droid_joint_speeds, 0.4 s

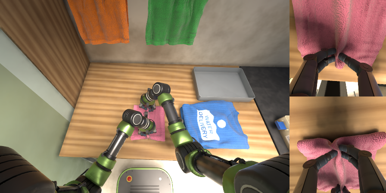R joints -17 13 83 38 -84 108, 533 -17 32, 0 0 -100, -3 -100 0, 4, tips 0 -9 141, 12 10 144, -12 15 146. L joints -29 -8 108 35 -81 118, 370 -13 33, 0 0 -100, -3 -100 0, 4, tips 0 10 142, 12 -12 145, -12 -11 145. Torso joints 667. Base. Head 0 57. Camera 103 0 860, 54 0 -84, 0 -100 0

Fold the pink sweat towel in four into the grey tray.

[0.00, 0.03, 0.30, -0.01, -0.26, 0.20, 1.00, 0.000, 0.000, 0.000, 0.000, 0.000, 0.000, 0.000, -0.002, -0.002, 0.00, 0.05, 0.29, -0.02, -0.29, 0.20, 1.00, 0.000, 0.000, 0.000, 0.000, 0.000, 0.000, 0.000, 0.000, 0.000, 0.000, 0.000, 0.000, 0.000, 0.00, 0.00]
